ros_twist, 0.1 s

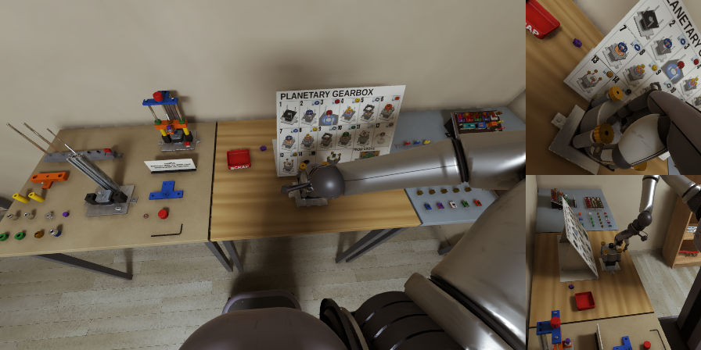R 434 -162 129, 0 0 -100, 98 -19 0, 17, tips 13 19 105, 13 61 106, 5 37 62, -8 34 55. Base. Camera 121 -7 669, 55 -4 -83, -7 -100 0

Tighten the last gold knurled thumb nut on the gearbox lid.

twist: {linear: {x: 0.000, y: 0.000, z: 0.000}, angular: {x: 0.00, y: 0.00, z: 0.00}}
gripper: {position: 0.010}
thumb: {thumb_x: 0.000, thumb_y: 0.010, thumb_z: 0.000}
index: {index_x: 0.000, index_y: 0.000, index_z: 0.000}
middle: {middle_x: 0.000, middle_y: 0.000, middle_z: 0.000}
ring: {ring_x: 0.000, ring_y: 0.000, ring_z: 0.000}
cmd_vel: {linear: {x: 0.000, y: 0.000}, angular: {z: 0.00}}
